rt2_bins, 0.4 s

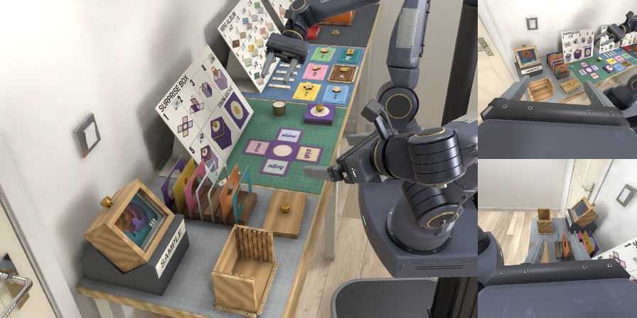R 400 -176 360, 39 81 -43, 92 -35 17, 53. L 300 324 467, 60 -65 -46, -72 -69 4, 110. Base. Camera 392 1103 1072, 8 -79 -61, -100 -4 -9

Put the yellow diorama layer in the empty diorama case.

0 188 151 93 125 141 132 210 128 128 128 128 128 128 0 128 128 128
